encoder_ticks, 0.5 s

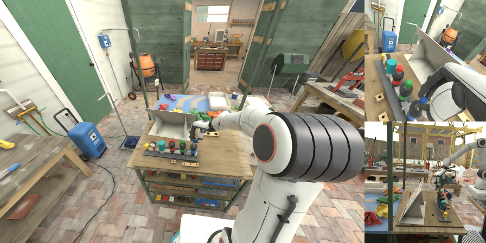R joints -1 12 118 47 40 -84, 589 145 195, -9 19 -98, 84 55 3, 13, tips 21 48 176, 34 82 178, 9 84 178, -15 60 80, -31 59 73. Torso joints 565. Base. Head 6 40. Camera 26 166 822, 76 9 -64, 11 -99 0
2042,2179,3392,2586,2504,1097,13,21,48,176,34,82,178,9,84,178,-15,60,80,-31,59,73,565,0,0,2048,2121,2499

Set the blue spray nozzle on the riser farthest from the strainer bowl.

2042,2189,3397,2608,2495,1077,0,23,64,171,32,72,176,9,77,174,-15,60,80,-30,59,73,565,0,0,2048,2121,2499
